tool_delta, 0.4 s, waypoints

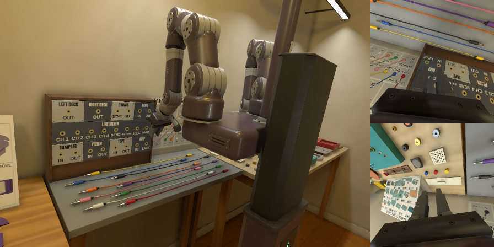R 361 264 1205, 11 80 59, -81 42 -42, 22. L -111 256 925, -32 81 50, -74 12 -66, 22. Base. Camera 456, 3 21 98, 99 -12 0

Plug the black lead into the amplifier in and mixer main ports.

R473568519516504548500 L496517506484496488500 B500500500
